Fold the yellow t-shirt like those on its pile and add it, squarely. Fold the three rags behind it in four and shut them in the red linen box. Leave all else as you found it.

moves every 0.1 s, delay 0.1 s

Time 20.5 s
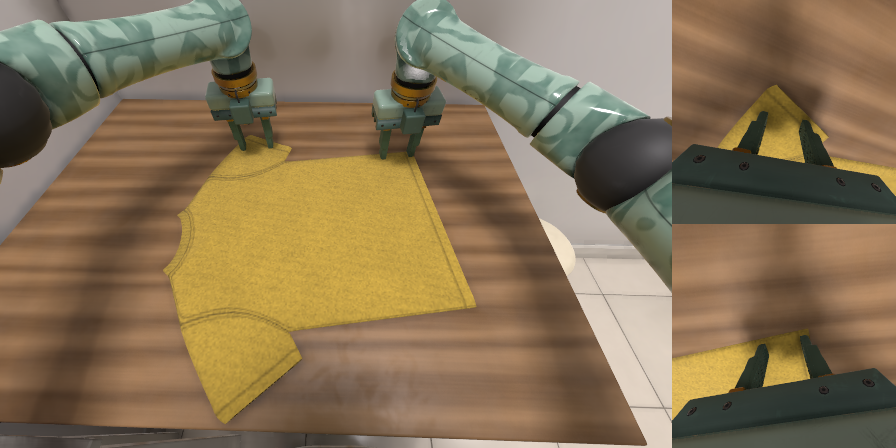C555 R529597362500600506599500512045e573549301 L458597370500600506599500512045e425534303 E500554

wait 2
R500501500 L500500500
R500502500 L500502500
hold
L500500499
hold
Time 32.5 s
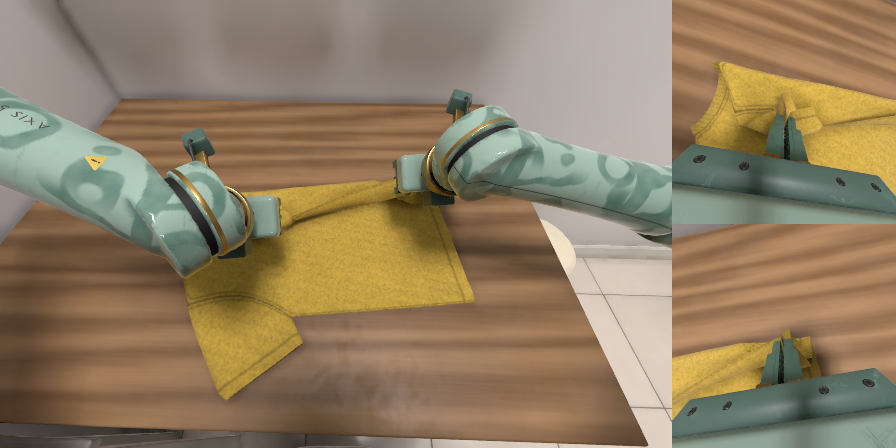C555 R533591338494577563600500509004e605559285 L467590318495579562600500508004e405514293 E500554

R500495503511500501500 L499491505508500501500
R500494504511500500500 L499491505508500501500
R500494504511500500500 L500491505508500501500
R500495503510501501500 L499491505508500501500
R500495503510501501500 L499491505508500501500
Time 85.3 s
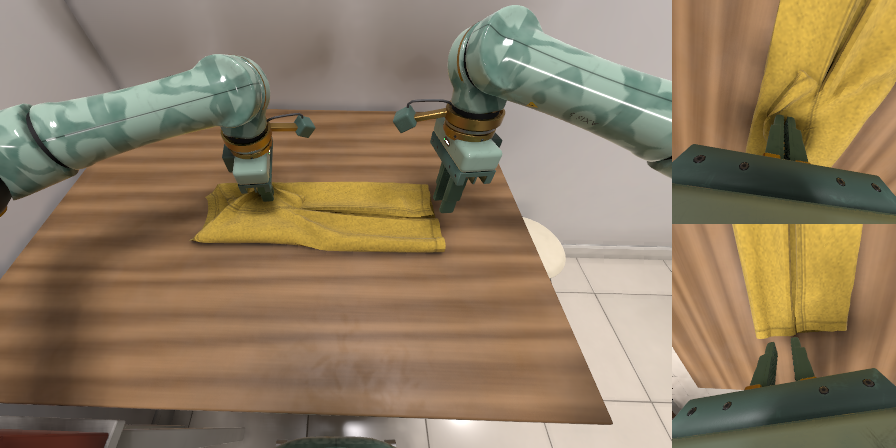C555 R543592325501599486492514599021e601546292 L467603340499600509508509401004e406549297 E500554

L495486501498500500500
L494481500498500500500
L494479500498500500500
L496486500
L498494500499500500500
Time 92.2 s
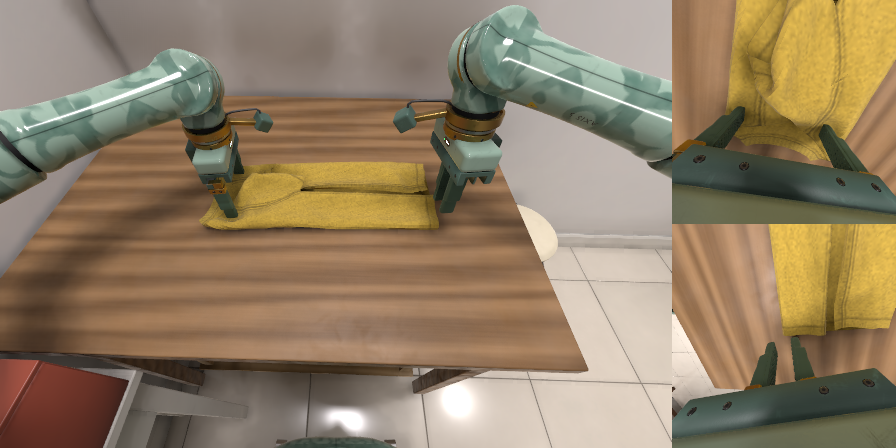C555 R542592326501599486492514599021e600547293 L450607345500600500508500400104e399551293 E500554

R484501526504500500540 L500500500
R485502524504500500540
R486503521504500501540
R486504519504500501540
R487505517504500500540
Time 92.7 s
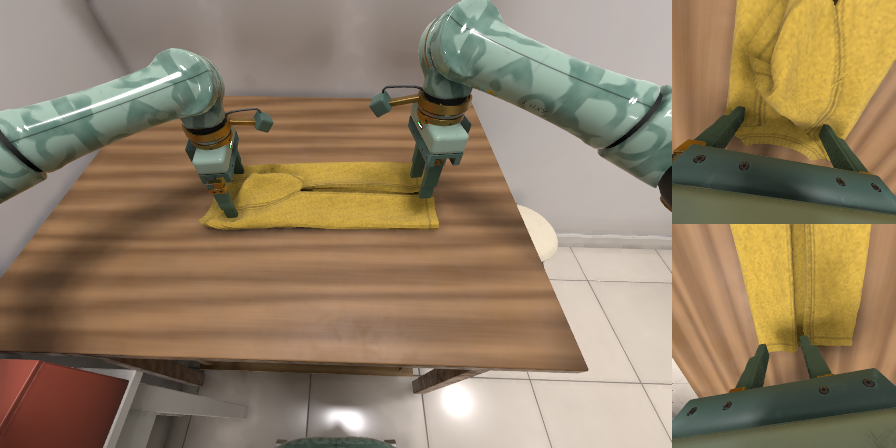C555 R536593337500600491492509599059e591548297 L450607345500600500508500400104e399551293 E500554

R487506515504500500540
R487506512504500500532
R488507509504500501500
R489507506504500501500
R490509504504500500500
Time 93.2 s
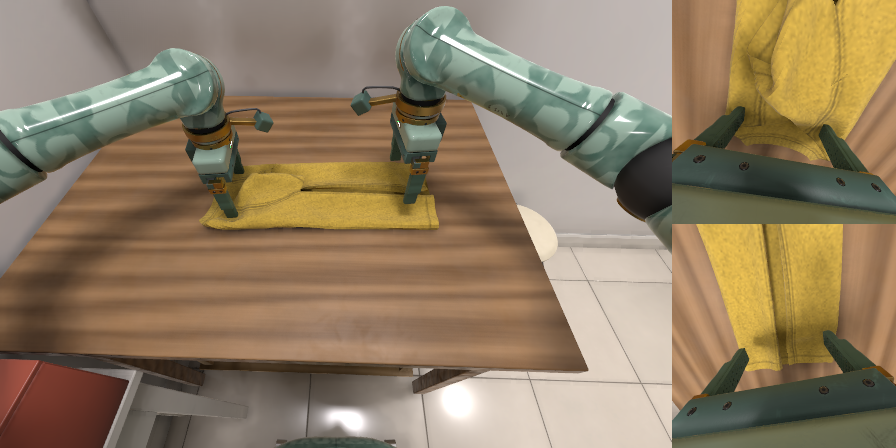C555 R529596344500600497492503600104e584551299 L450607345500600500508500400104e399551293 E500554

R490512502
R491516500
R494519499
R497519499
R499513498
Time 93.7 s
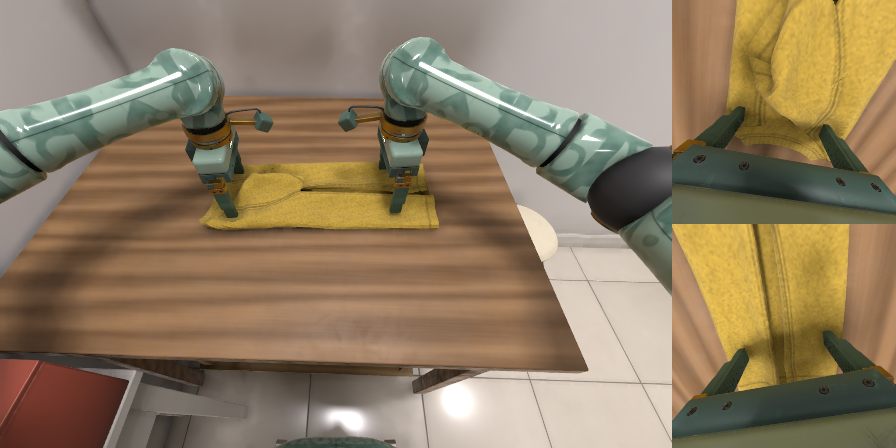C555 R525605345500600500492500600104e580557299 L450607345500600500508500400104e399551293 E500554

hold
hold
hold
R500501499
R500501498 L500501500500501499500
R501501493499503500500 L501501503500504499500
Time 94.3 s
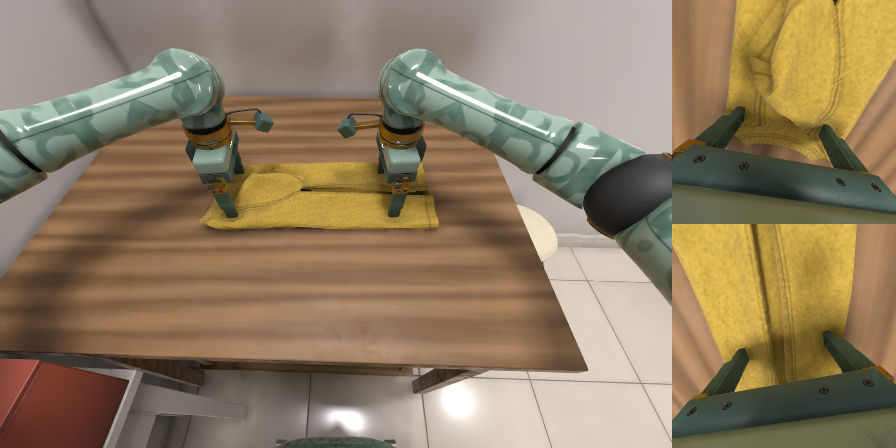C555 R525606345500600501492499600105e580558299 L450607345500600500508500400104e399551293 E500554

R502501486499507500500 L502501506500507500500
R503501483500510500500 L504500507500509500500
R502501482500510500500e511503495 L505500507500509500500
R501501482499510500500 L505501507500510500500
R501501482499509500500 L505501507500510500500
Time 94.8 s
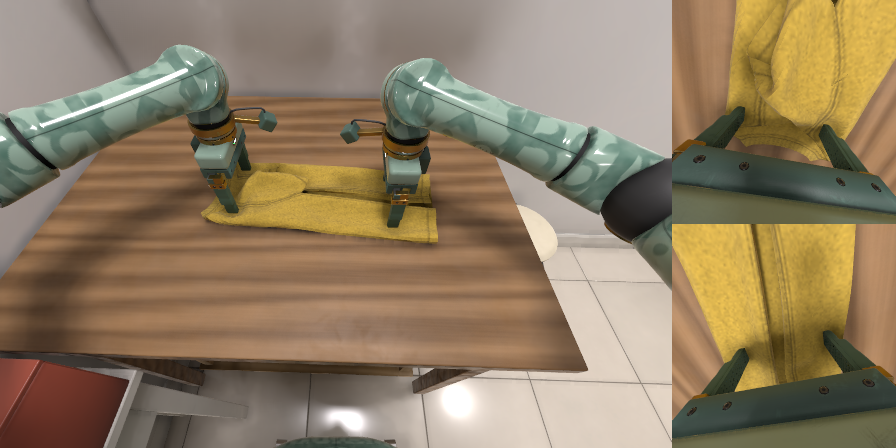C555 R525606338500600501505499600104e584558297 L452607349500600500495500400104e402552294 E500554

R501501483499509500500 L505500507500509500500
R501501482500509500500 L506500507500509500500
R501501482500510500500 L506501507500509500500
R500501482499510500500 L507501506501510500500
R499501483499510500500 L507501506501510500500
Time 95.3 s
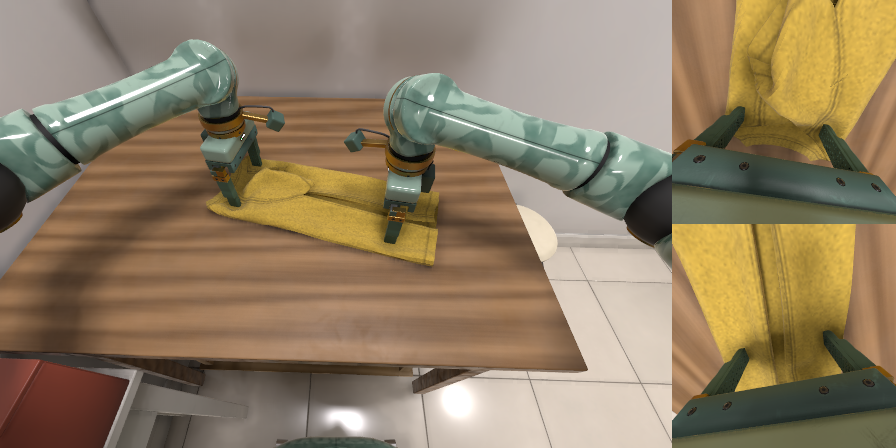C555 R525606329500600501524499597104e590557296 L455607353500600500476500403104e408553297 E500554

R499501484499509500500 L507501506500509500500
R500501489 L505500504
L502500501500502500500
hold
hold
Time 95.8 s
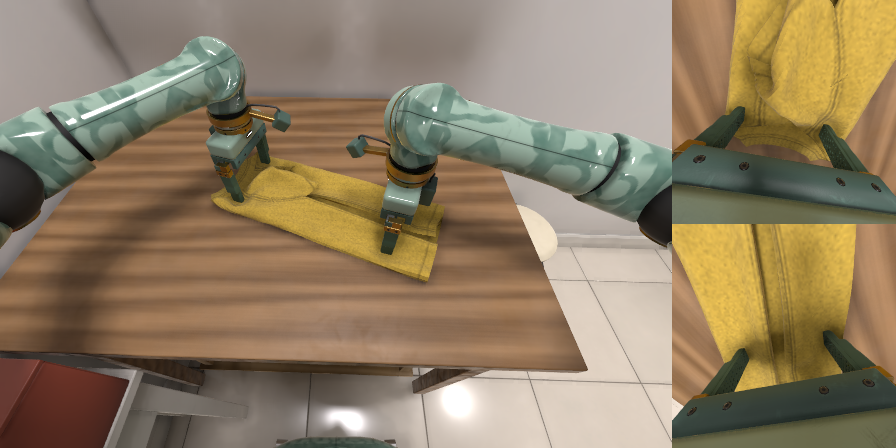C555 R525606325499600500531500595104e591556295 L457607354500600500468500405104e410553298 E500554

R500501492500504499500 L504501502500504500500
R499501486500508499500 L507501504500507500500
R498501483500510500500 L509500505500509500500
R498501483499510500500 L509500506500509500500
R497501483499510500500 L510501506500510500500
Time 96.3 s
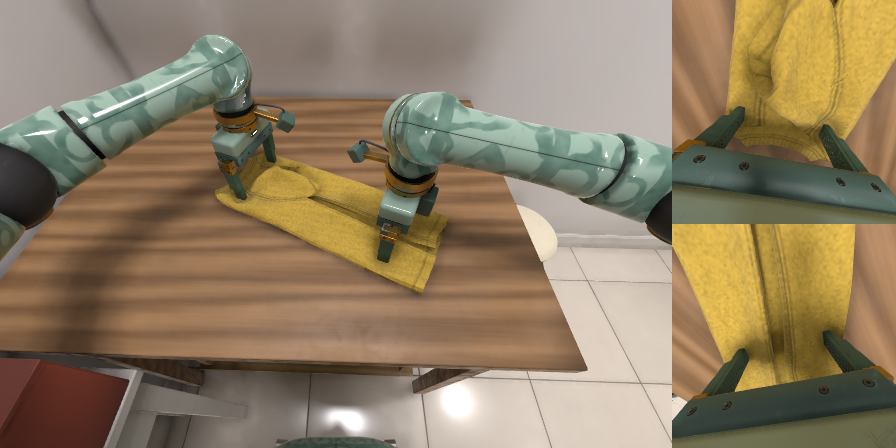C555 R524606320500600501541499591104e592555295 L459607356500600500459500409104e413553299 E500554

R497501484500509500500 L511501505501510500500
R497501484500509500500 L511501504501509500500
R497501484500510500500 L511501504500509500500
R496501484500510500500 L511500504500509500500
R495501484499509500500 L512500504500510500500
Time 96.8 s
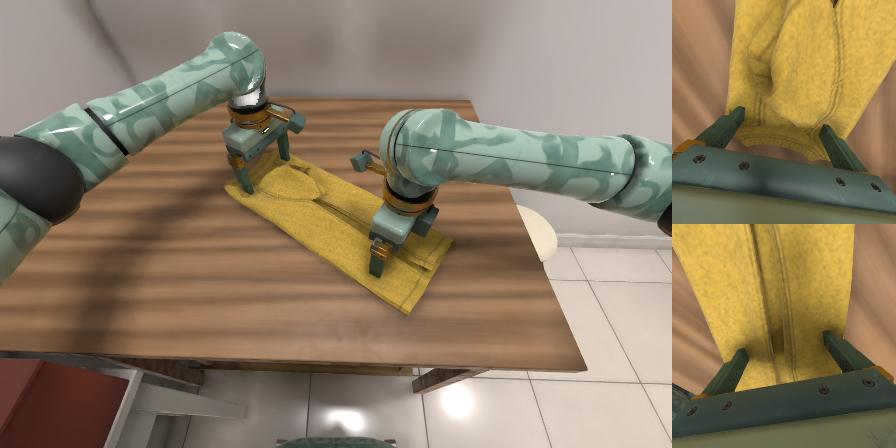C555 R522606311500600501558500582104e593553295 L465607359500600500443500418104e421554301 E500554

R495501484499509500500 L512501504500510500500
R496501485500510500500 L513501503500510500500
R495501485500510500500e497501502 L513500503500509500500
R494501485500509500500e495501502 L513501502501509500500
R494501486499509499500e495499503 L513501502501509500500
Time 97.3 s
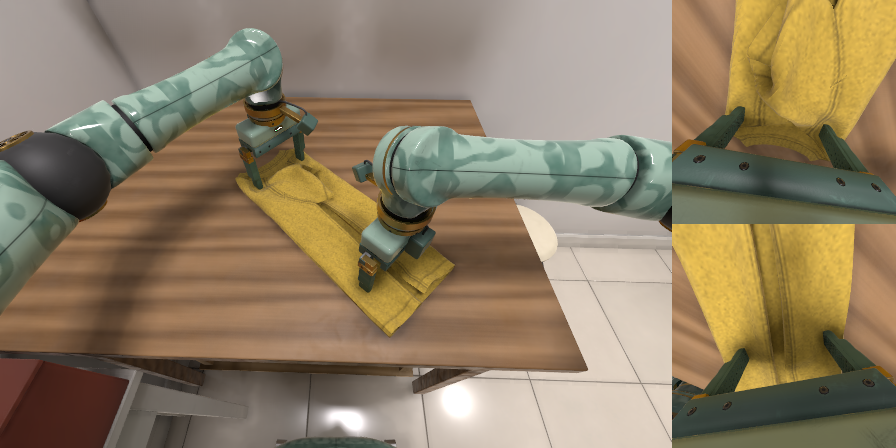C555 R520606304499600501570500571104e592552296 L471607360500600500430500429104e427553302 E500554

R494501486500510499500 L514500501500510499500
R494501486500510500500 L514501501500510499500
R494501486500509500500 L514501501500509500500
R494501487500509500500 L514501501500509500500
R493501487500510500500 L515501500500510500500
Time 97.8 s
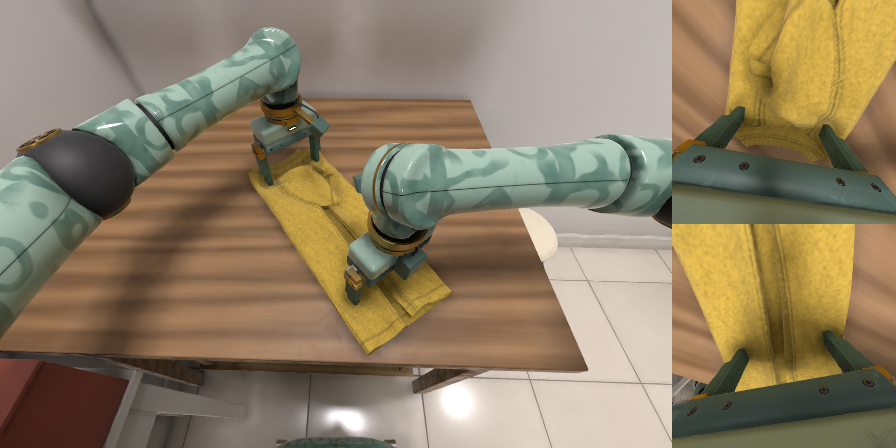C555 R517606297500600501581500558104e589550298 L478607361500600500419500442104e435553303 E500554

R492501487500510500500 L515500500501510500500
R492501488500509500500 L516501499501509500500
R493501488499509499500 L515501499500509500500
R493500488499510499500 L516501498500510499500
R492501489500510500500 L515501498500510499500
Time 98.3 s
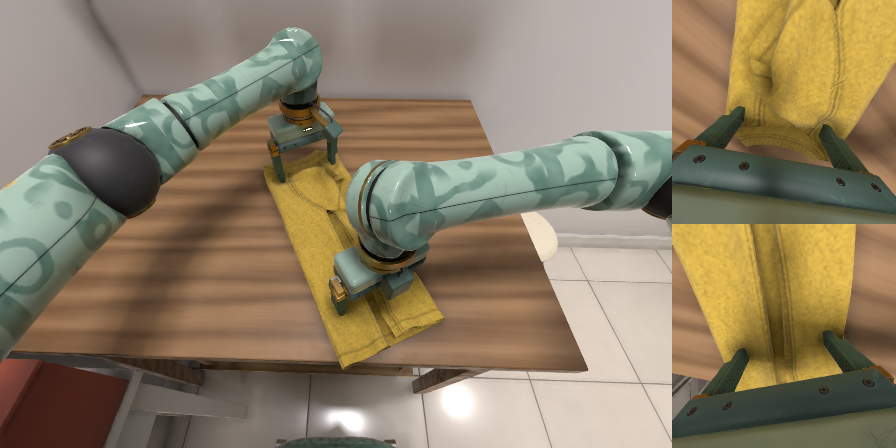C555 R513606291500600500590500543104e584548300 L486607361500600500410500457104e441553303 E500554

R492501489500509500500 L516501497500509500500
R492500490500509500500 L516501497500509500500
R492501490500510500500 L516501497500510500500
R491501490500510500500 L516500496500510499500
R492500490500509500500e489500503 L516501495501509499500
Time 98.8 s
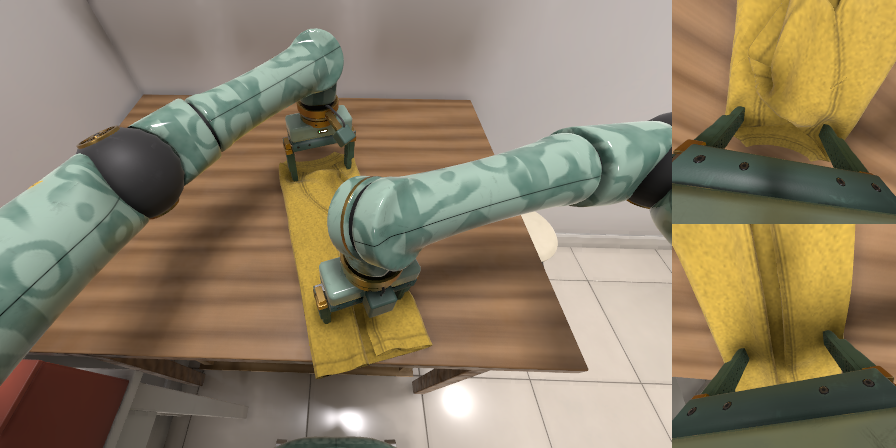C555 R508606286500600500596500527104e579546302 L494607359500600500404500473104e448553303 E500554

R492501491500509500500e488501502 L516501495501509500500
R491501492500510500500e488499502 L516501495500509500500
R491500492500510500500e487497503 L517501494500510500500
R491501492500509500500 L517501494500510499500
R491501493500509500500 L516501493500509499500
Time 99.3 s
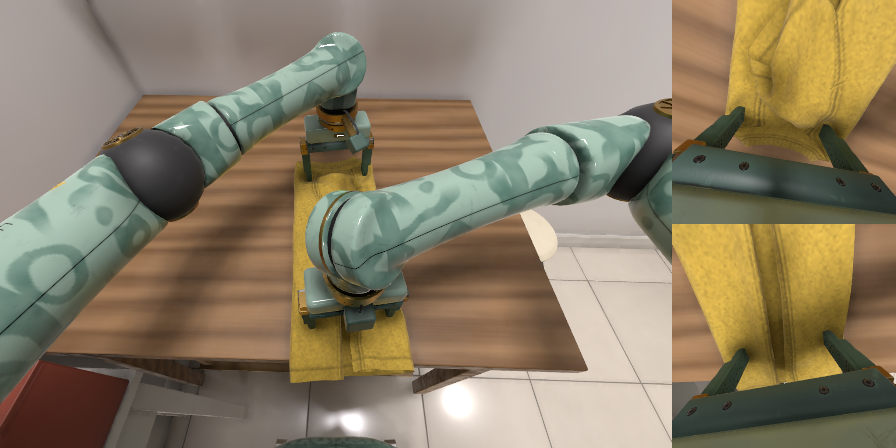C555 R504606282500600500599500511104e572545303 L502606357500600500401500489105e454552302 E500554

R492500494500509500500 L515500493500508499500
R495500496500506500500 L510501495500506500500
L505501498
R500501499
hold
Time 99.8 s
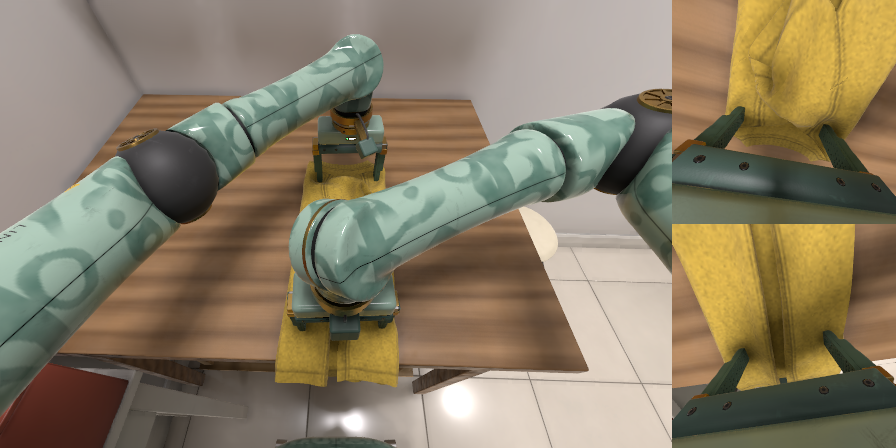C555 R501606280500600500600500503104e569544303 L506606355500600500400500498104e457552301 E500554

hold
R500484500500498500500 L500484500500498499500
R501469502500495500500 L499470500500495499500
R505467508500490500500e509480499 L495469500500489500500
R510477515499485499500 L492480499500484500500
R516484526499482499500 L488487501500482500500
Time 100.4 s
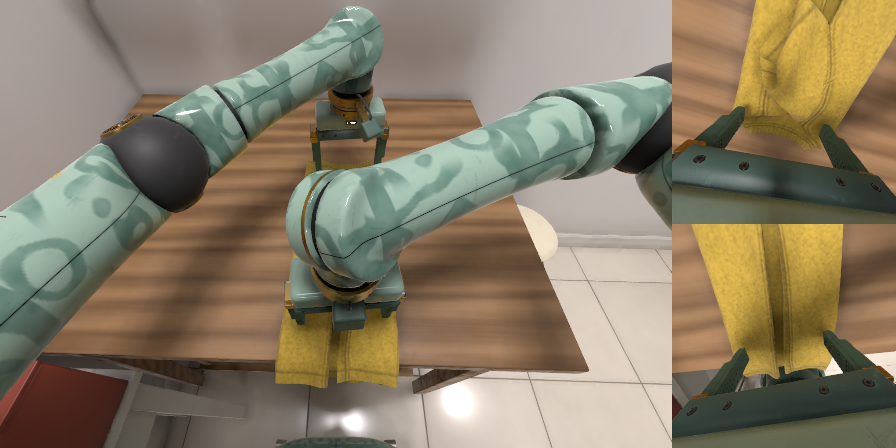C555 R503596283499600500599501513104e573537303 L505597355500600500401500487104e454548303 E500554

R519487534500481500500 L484489501499481500500
R522489539500481500500 L482490501499481500500e482492503
R523491541500481499500 L481492501500481501500
R521493542500481499500e518510494 L482495501500481501500
R518496541500481500500e513513495 L484497501499481500500
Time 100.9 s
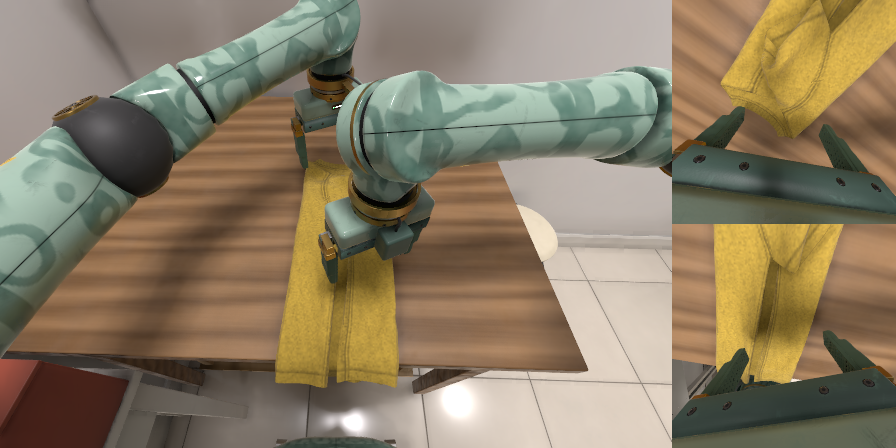C555 R513590302500600500589500546104e586539300 L496592356500600501411500454104e444545304 E500554

R514499537502481501500e509514496 L488498502499482498500
R511500534504482501500e506514496 L490498501500482497500
R509500533504482502500 L491499501500482496500
R508500534504482502500 L492500501499482495500
R508501533504482503500 L493500502499483495500
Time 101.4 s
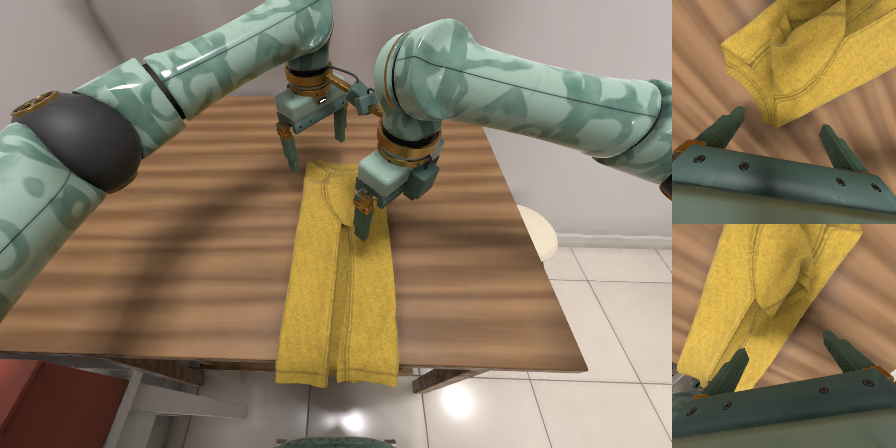C555 R520589321497600503568500573104e589547298 L490592357505600501432504427104e437545305 E500554

R508502533505481503500 L492500502500483496500
R507502533505481503500 L493500501500482496500
R506502533504482502500 L493500502500482495500
R505502533504482502500e491516500 L494500502500482495500
R504503532504482503500 L495501502500482495500
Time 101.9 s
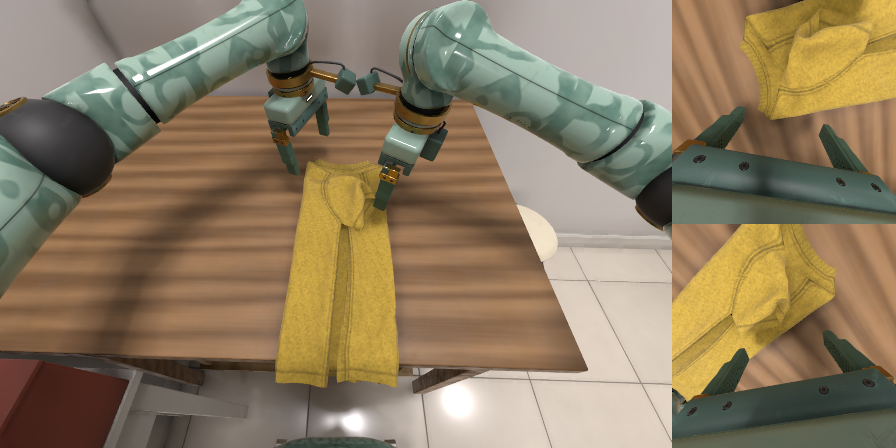C555 R524590339490599507541497591104e587554297 L487592358513599503459508409104e429546304 E500554

R503504532505482503500 L495501502499482496500
R502504532505482503500 L496501503499482496500
R501505532505481503500 L496501503500483496500
R500506530504483503500 L497501502500484495500
R499504519503489502500 L498500501500489497500
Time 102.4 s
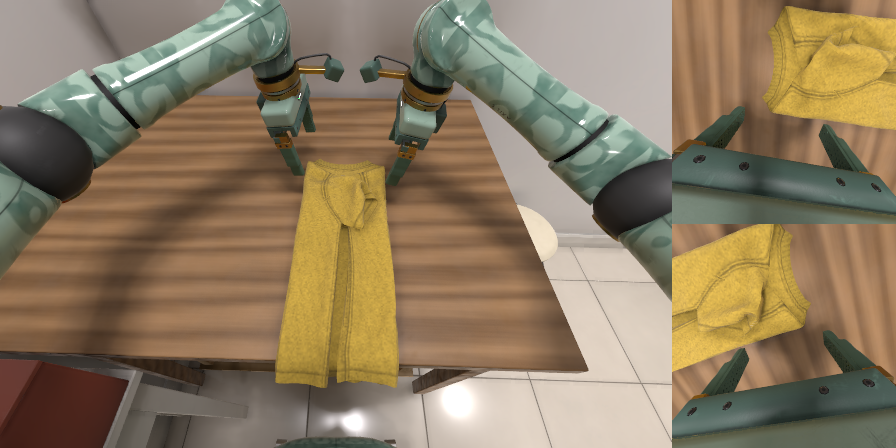C555 R526592356482598509508492599104e580559298 L484593360519598508491510401104e424548303 E500554

hold
hold
hold
hold
hold
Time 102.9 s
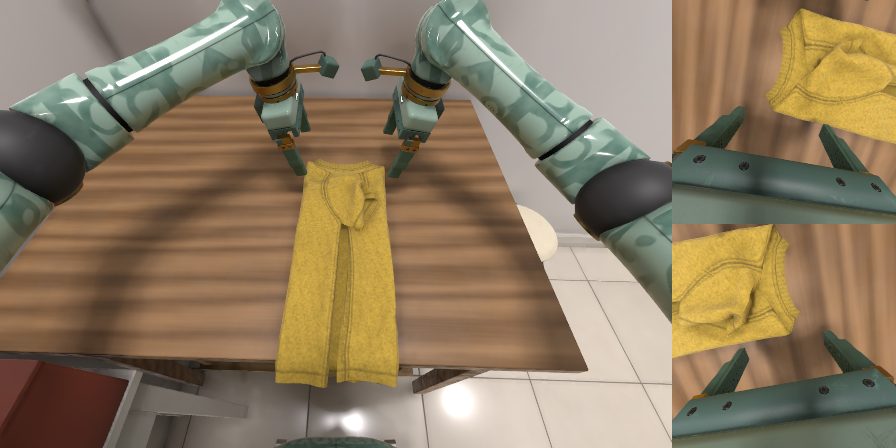C555 R526593359480597510502490600104e579560299 L484593360520598509498510401104e423548303 E500554

R499499499
hold
R499499499
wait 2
R497502500498500500492 L503502502498500500492
R494506501496500500500 L505505504496500500500
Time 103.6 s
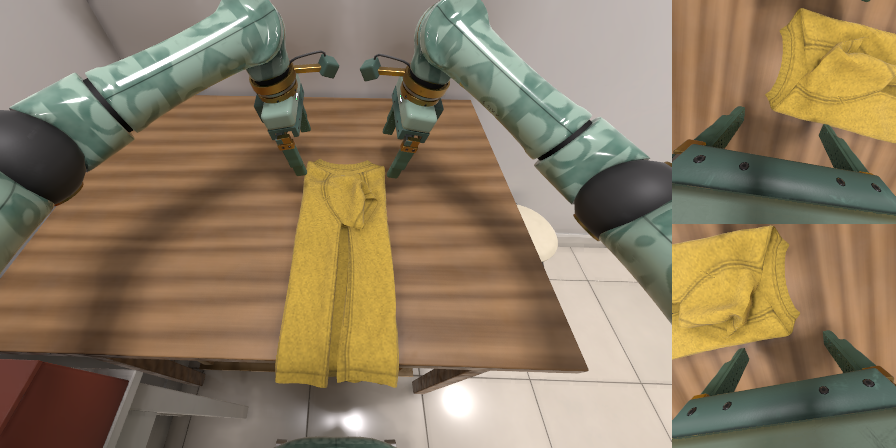C555 R525593359480598510502490600100e578560299 L484593360520598509498510400104e423548303 E500554

R493508502496500500492 L506508504496500500492
R494508502496500500500 L505508504496500500500
R494507501496500500492 L505508503496500500492
R495508500496500500500 L505508502496500500500
R496508500496500500492 L504508502496500500492
